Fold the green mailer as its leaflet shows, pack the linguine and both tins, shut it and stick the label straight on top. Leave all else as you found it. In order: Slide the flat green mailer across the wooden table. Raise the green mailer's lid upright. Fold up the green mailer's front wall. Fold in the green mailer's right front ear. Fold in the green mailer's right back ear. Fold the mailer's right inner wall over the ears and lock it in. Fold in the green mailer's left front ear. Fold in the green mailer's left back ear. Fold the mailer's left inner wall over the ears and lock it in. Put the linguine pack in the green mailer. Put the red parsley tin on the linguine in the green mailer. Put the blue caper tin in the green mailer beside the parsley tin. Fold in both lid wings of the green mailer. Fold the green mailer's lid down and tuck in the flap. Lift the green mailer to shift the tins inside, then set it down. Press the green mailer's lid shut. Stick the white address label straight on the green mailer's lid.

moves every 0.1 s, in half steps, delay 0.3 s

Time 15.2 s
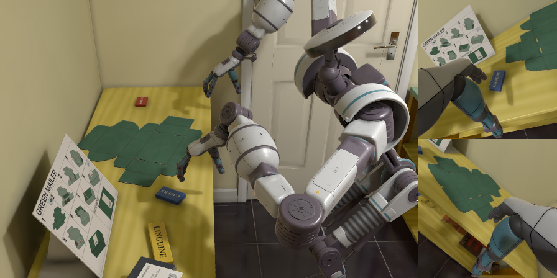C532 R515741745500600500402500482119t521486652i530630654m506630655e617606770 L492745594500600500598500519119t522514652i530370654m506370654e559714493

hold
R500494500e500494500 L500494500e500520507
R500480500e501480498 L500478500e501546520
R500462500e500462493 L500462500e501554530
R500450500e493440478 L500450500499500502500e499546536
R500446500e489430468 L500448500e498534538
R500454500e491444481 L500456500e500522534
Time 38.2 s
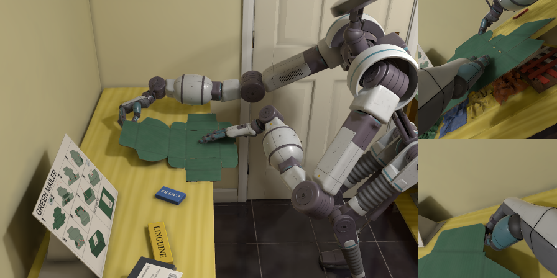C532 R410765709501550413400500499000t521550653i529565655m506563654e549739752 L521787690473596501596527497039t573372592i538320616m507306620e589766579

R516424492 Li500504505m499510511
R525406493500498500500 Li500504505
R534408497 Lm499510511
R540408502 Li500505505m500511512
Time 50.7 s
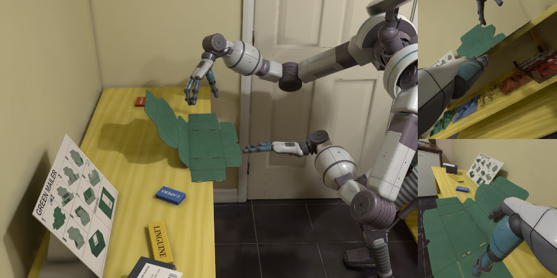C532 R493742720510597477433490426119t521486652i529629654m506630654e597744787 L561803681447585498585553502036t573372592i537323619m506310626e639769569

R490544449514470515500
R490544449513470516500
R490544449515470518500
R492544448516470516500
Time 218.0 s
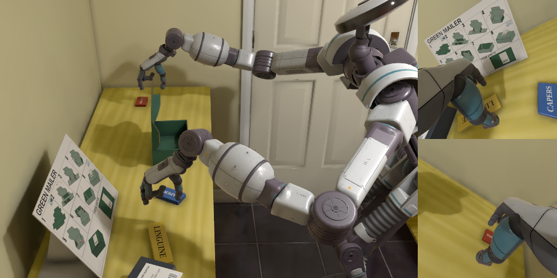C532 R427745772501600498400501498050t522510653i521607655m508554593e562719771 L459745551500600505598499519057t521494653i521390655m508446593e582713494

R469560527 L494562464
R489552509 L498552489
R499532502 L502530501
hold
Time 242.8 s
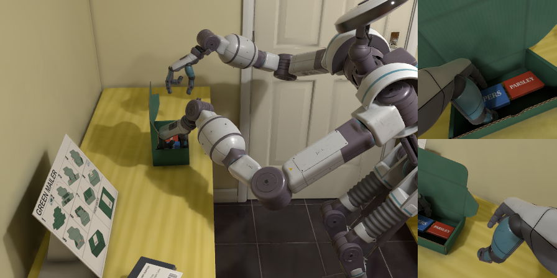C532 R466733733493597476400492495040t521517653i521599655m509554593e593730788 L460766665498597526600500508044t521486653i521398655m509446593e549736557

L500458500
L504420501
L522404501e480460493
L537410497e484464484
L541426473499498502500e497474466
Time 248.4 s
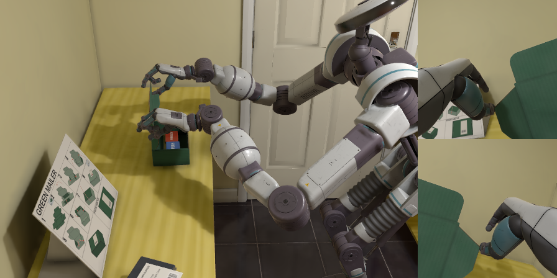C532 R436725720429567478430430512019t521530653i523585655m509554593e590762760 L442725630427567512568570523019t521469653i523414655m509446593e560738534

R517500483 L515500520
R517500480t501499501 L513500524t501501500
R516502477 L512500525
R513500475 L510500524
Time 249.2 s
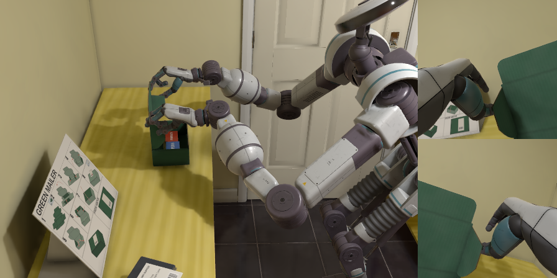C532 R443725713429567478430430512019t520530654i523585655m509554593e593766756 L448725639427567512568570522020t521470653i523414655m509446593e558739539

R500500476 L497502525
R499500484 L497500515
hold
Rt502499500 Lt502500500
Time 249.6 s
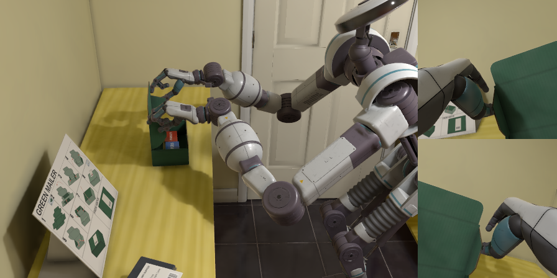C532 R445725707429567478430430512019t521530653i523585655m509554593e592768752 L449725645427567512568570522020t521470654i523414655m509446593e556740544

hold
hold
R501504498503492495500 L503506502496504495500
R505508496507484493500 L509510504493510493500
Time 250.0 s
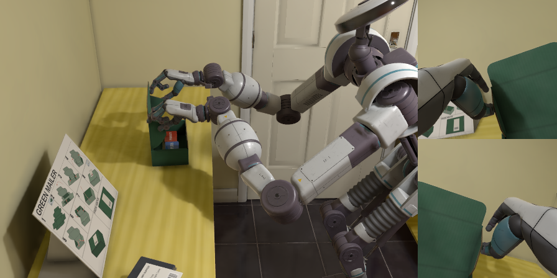C532 R444725706429567478430430512019t521530653i523585655m509554593e592769752 L449725645427567512568570522020t521470654i523414655m509446593e556740545

R514512498509482494500t502499500 L515512506491514491500
R521516498511482495500 L520516507490518493500e505484469
R521518498512480496500 L521516508489520495500e505482465
R520518497511480495500 L520520507489520495500t501503500e506482467
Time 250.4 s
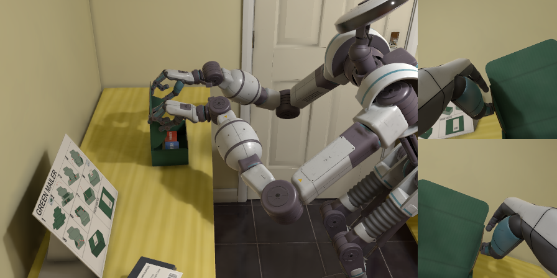C532 R446727705433570475427432503019t522531653i523585655m509554593e593763760 L451727646430571513572568515018t522468653i523414655m509446593e556739542

R519524494511480495500t501497501 L519524508490520493500
R519528491512478494500t501498500i500499500 L518528510489522492500t500504500i500502500
R515534489512476494500t500503500i500495500m500500499 L516532512489524492500t500504500
R512534489513476495500t500508499i501492499m500499496 L514532512487524491500t500499500
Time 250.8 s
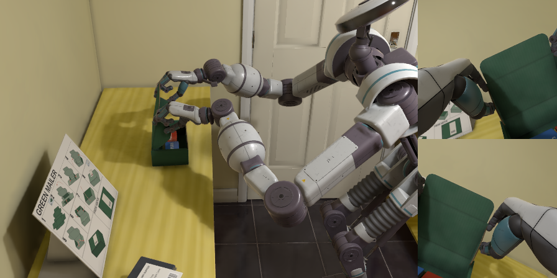C532 R452730705438574473427434485020t522531653i522588654m509554593e596753773 L456730647435574517575566498019t522468653i522411655m509446593e558735535

R511532491515476493500t501510498i502490498 L512532511487522491500t501494499i501506499m500500497
R511536488515476493500t501507498i501491498m500500496 L511536515485524490500t501491499i501510498m500501496e495470479
R510542485517476493500t501504499i501493499m500500496 L509542519484524488500i501509498e490464483
R508544481520476492500t501500500i501496499m500500496 L507544522482524487500m500500496e485460490
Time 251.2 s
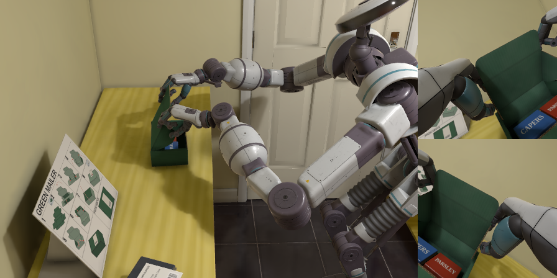C532 R456734705445578470429438468014t521535652i522586654m509554590e598740784 L460734648441578521575563481019t521468653i522412655m509446591e559731528

R514540480523482485500t500498501i500499500m500500496 L513540524481518482500t501499500i501504500m500500496e476454500
R518536481523486477500t500492501i499504501m500500503 L518536523478514475500t500503500i500501500m500500496
R515520496522490476500t501494501i499505502 L516522509480510473500m500500496
R514510500519490477500t503496501 L515516503482510473500t500503501i500498501m500499498
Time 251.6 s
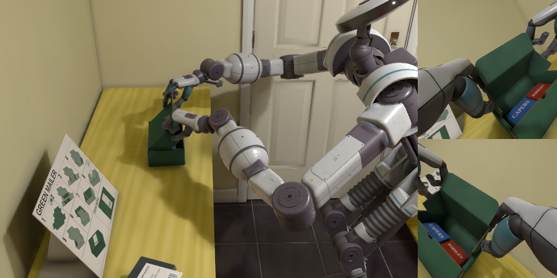C532 R459741704453583469431444454012t520535652i523582653m509554585e597730790 L463741649448582524575557467009t521462652i523419653m509446587e559726523

R513510499518490478500i500501500m500500503 L512516501485510472500t500506501i500497501m500500503
R507510500515490479500i500499499m500500503 L507518500488510472500i500498501m500500508
R504514501513490478500t503504500 L504522501490510473500m500500504
R502512501511490481500t503505499i500499500m500501502 L503520500491510479500m500500503
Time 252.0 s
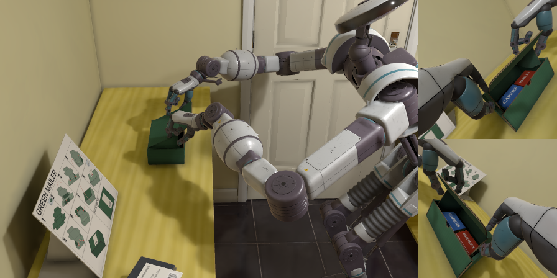C532 R463746704471594479427465441025t520525654i522587655m509554590e592725790 L467745650468593516581536454017t521467653i522414655m509446586e554715524

R494498501500500497500t503506499 L495504497500502497500i500501500m500500503
R489482502488510516500 L489488495509492519500m500500503
R485472504483514527500t502505499 L486476492514486529500i500501500m500499503e521538488
R481466509482514529500e534506514 L482466487513486531500
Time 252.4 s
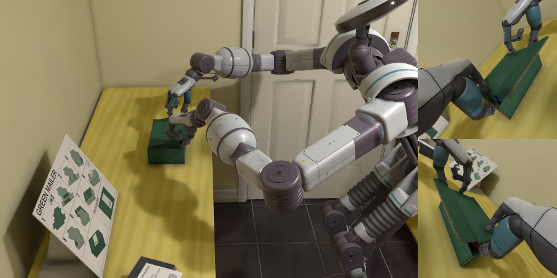C532 R463748704480596482427473437022t522528654i522586655m509554592e587724788 L467747650477596514582527450019t521469653i522413655m509446590e552710525

R473462528488510521500t500502500 L476460468508490523500
R468460549495506511500t499500500 L475458448505494513500
R479468568497502505500t498498501 L491468430
R495480577 L508480423e538478439
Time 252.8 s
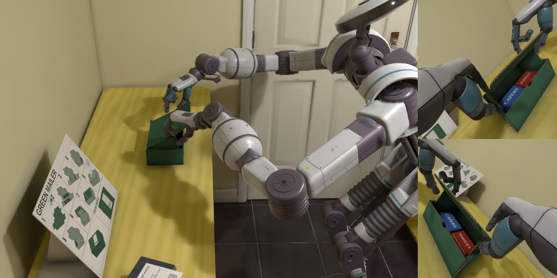C532 R458740707462589475428454447017t524533653i522586655m509554592e593725791 L463740647458589518579546460020t521469653i522414655m509445593e556716522

R504488571 L515488430e538478443
R504492557 L514490446
R501498533 L505494469
hold
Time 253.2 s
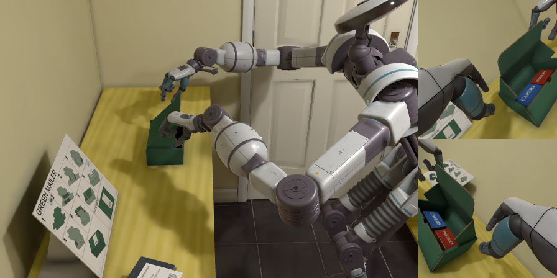C532 R456734723459588474429452448019t522530654i522586655m509554592e597720795 L463735630455588519578548461020t521469653i522414655m509445593e563712510

hold
hold
hold
hold
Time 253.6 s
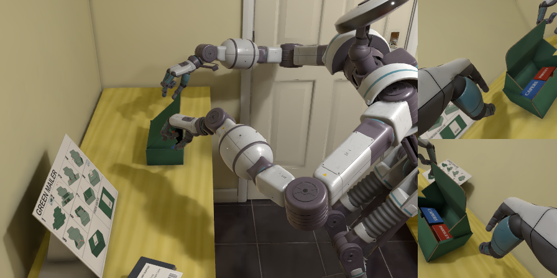C532 R456735726460588474429452448019t522530654i522586655m509554592e598719796 L463734628456588519579548461020t521469653i522414655m509445593e566711507

R500498500
R502498501
hold
hold
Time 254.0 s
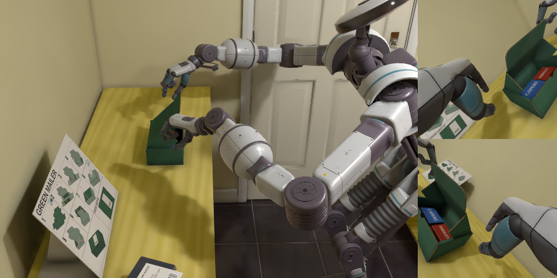C532 R456735725460588474429452448019t522530654i522586655m509554592e598719796 L464734628456588519579548461020t521469653i522414655m509445593e566711507

hold
Lt500502501i500498501
Lt500511502i501487502m499499514
Lt500525503i501477502m498488538
Lt500533500i503468499m496454556
Lt500533497i506469496m498428546
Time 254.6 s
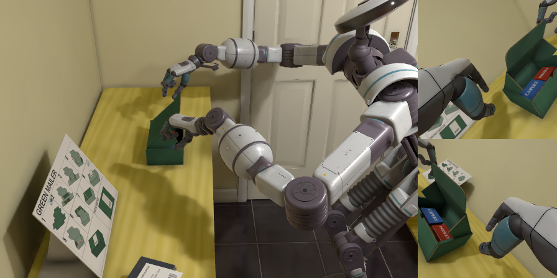C532 R456734726460588474429452448019t522530654i522586655m509554592e599719796 L464734628456588519579548461024t521472654i523410656m509446596e566711507

Lt500522496i506480497m499436524
Li504490498m500465504
Lm500488499
Li501499500
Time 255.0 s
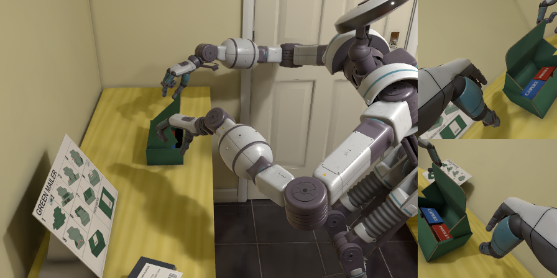C532 R456734726460588474429452448019t522530654i522586655m509554592e599719796 L464734628456588519579548461102t521506654i527376655m505392654e566711507

R492502494501498496500t500505500i501496500 L505498503500498500500t500497501i500506501m500503500
R477504484501496488500t500507500i501495500 L513496509t500493501i500510501m500508500
R466506476500492483500i501495500 L520494517500496503500t500490501i500512500m500511500
R458508473499490477500t499506500i500495500 L525492520502494504500t500489500i500507499m500512500
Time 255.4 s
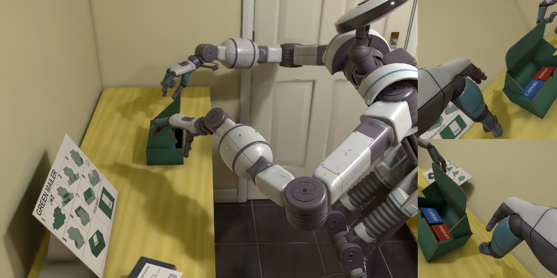C532 R456734726460588474429452448019t522530654i523586655m509554592e598719796 L464734628456588519579548461119t521513652i530370654m506370654e566711507

R456508472500490476500t499505500i500495500 L532490525502494504500t500490500i500506499m500511500
R456508469500490476500t500505500i500495500 L536488528501492506500t500490500i500507500m500511500e492512514
R456508469502490477500t500506499i500495500 L539486532501492506500t500489500i500510500m500511500e489512519
R456508469501490478500t500506499i500495500 L538484536501492506500t500488500i500511500m500511500
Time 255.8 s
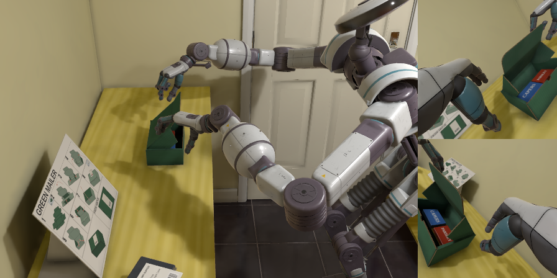C532 R449736720474592471426462444008t521538654i523580655m509554592e583722786 L468733632453587518579550464098t521501653i530384655m506383654e565714509

R457508470501490478500t500505500i501495500 L534484539501490506500t500489500i500511500m500511500
R457510470502490477500i501495500 L530484541501488506500t500490500i500511500m500512500
R456510469502490477500t500503500i501495500 L524480546501488508500t500490500i500511500m500512500
R455510466502490477500t500505500i500495500 L515478548501488508500t500491500i500511500m500512500e468514553
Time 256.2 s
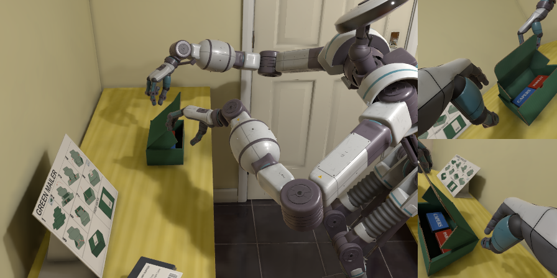C532 R440738713495595470426476437000t521546653i524573655m509554593e566721774 L477729639448584515579554471069t521487653i529397655m506398654e562718514

R457512460502492477500i500495500 L511480550501488508500t500491500i500511500m500511500e465510556
R459516451501492478500t501507498i501493498m500500499 L507478549501488508500t500491500i500511500m500511500e465510561
R466522444499492480500t502518493i504481493m500500496 L503480548501488508500t500490500i500511500m500511500e466512566
R472524439502492484500t502519493i504481493 L497478549501488508500t500490500i500511500m500505500e467508567
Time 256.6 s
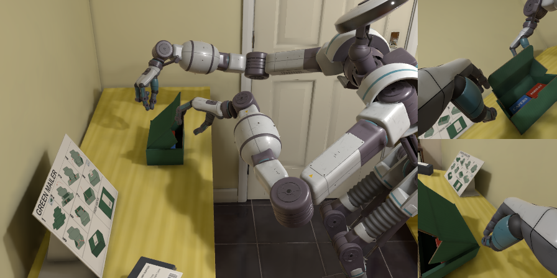C532 R432740707512595470427488432000t521549653i525568655m509554593e549715758 L480725648443581512578558478047t521477653i529409655m506411654e556722526

R482526436502494487500t501514495i502486495m500500496 L496478551501488508500t500489500i500506500m500505500e468506570
R494528432t500505498i499495498m500500496 L494478550501486508500t500500499i500501500m500501500e469504571
R503532433501500498500t499502499i498498499m500500496 L494478550501486508500t501494498i500506498m500505499e471502572
R508534437m500500496 L491476550503488510500t500499500i500502500m500501500e474500568
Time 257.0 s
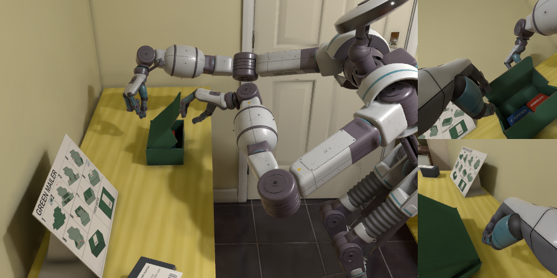C532 R426745693529591471431499428000t522552653i528565655m509554589e537710740 L480720660437577508576564486021t521464653i529424655m506422654e549723540

R511536442500500500500 L493480549503488510500m500501500e477498567
R512536452t500503499m500500499 L492482543503488507500t500499501
R510534468m500500501 L492482539501490506500t500497499i500502499m500501499
R509532484 L494486533501492506500t501489497i500507498m500504499
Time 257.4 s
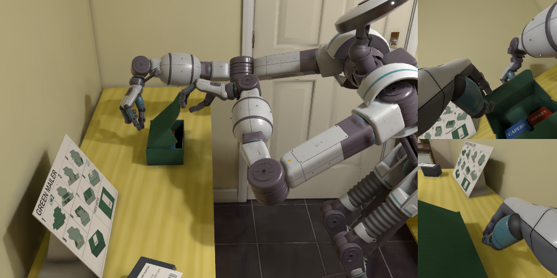C532 R427751681530591472431500427000t521550653i525566655m509555584e536715735 L479715669432574504573568494015t522461653i529426654m506425654e543724554

R507522493 L495488528501492506500t499500500i501500500m500499500
R504510498t500503499i500498499 L498490523501494506500t500496500i500502500m500501500
L498492516t499504502i500495501m500498501e492492521
L498496506e494492508
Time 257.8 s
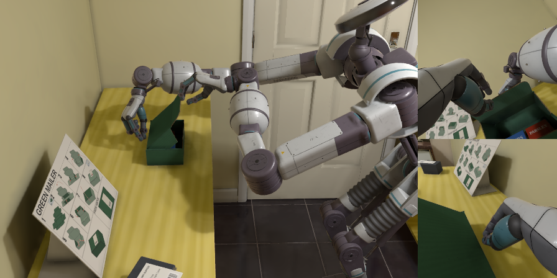C532 R429759675530591472431500427000t521550653i525566655m509555585e538719735 L477712677429570499570571501006t522455651i529430653m506427654e541723565

Rt500502499 Le498496503
hold
hold
Ri501497500
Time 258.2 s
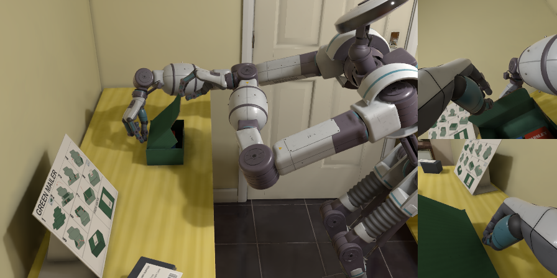C532 R429759675530591472431500427000t521550653i525567655m509555585e538720735 L476710679428569498569572501012t521458653i530426654m506426654e539722568

L500500500500498500500
R499500502
L502500501500500500500
hold
Ri500498499 L500500500
